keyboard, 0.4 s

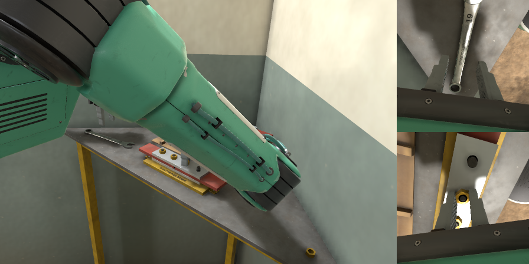R -15 491 790, 0 100 0, -26 0 -96, 18. L -309 470 1009, 0 100 0, -46 0 -89, 40. Base. Camera 1403, 2 45 89, 100 -4 0

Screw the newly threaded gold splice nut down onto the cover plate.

R> d1 e38 x4
